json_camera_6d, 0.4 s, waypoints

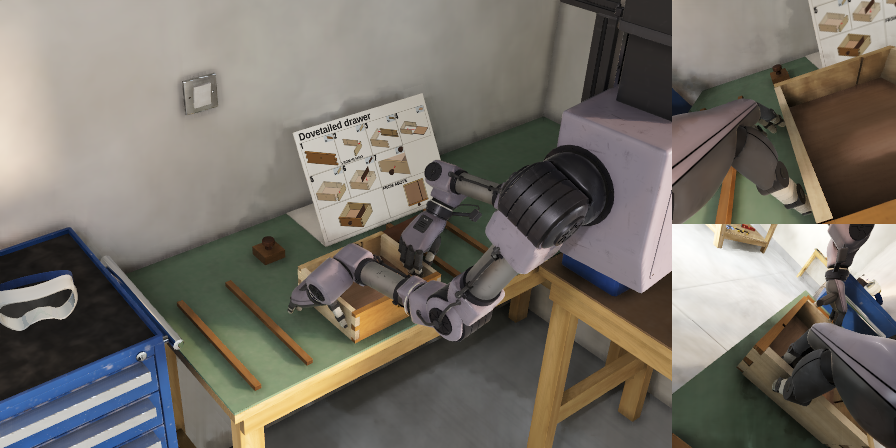R 202 110 2055, -3 83 56, -72 37 -59, 5, tips 15 36 124, 21 57 125, 5 55 125, -11 54 121, -29 52 109. L -23 194 1957, 26 67 70, 66 40 -63, 96, tips 15 12 123, 26 -105 124, 5 -106 125, -16 -106 122, -40 -102 103. Base. Camera 1281, 1 -83 -55
{"right": {"position": [0.202, 0.110, 2.055], "rotation": [0.698, 0.418, -0.581, -0.715, 0.375, -0.590], "gripper": 0.005, "thumb": [0.015, 0.036, 0.124], "index": [0.021, 0.057, 0.125], "middle": [0.005, 0.055, 0.125], "ring": [-0.011, 0.054, 0.121], "little": [-0.029, 0.052, 0.109]}, "left": {"position": [-0.023, 0.194, 1.957], "rotation": [0.703, -0.628, 0.336, 0.663, 0.405, -0.630], "gripper": 0.096, "thumb": [0.015, 0.012, 0.123], "index": [0.026, -0.105, 0.124], "middle": [0.005, -0.106, 0.125], "ring": [-0.016, -0.106, 0.122], "little": [-0.040, -0.102, 0.103]}, "base": [0.000, 0.000, 0.000]}

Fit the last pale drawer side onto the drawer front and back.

{"right": {"position": [0.199, 0.113, 2.052], "rotation": [0.707, 0.413, -0.575, -0.706, 0.362, -0.608], "gripper": 0.000, "thumb": [0.021, 0.075, 0.103], "index": [0.019, 0.032, 0.112], "middle": [0.005, 0.042, 0.117], "ring": [-0.011, 0.049, 0.119], "little": [-0.030, 0.051, 0.109]}, "left": {"position": [-0.023, 0.194, 1.957], "rotation": [0.702, -0.628, 0.336, 0.663, 0.405, -0.630], "gripper": 0.096, "thumb": [0.016, 0.012, 0.123], "index": [0.026, -0.102, 0.125], "middle": [0.005, -0.107, 0.125], "ring": [-0.016, -0.106, 0.122], "little": [-0.040, -0.102, 0.103]}, "base": [0.000, 0.000, 0.000]}
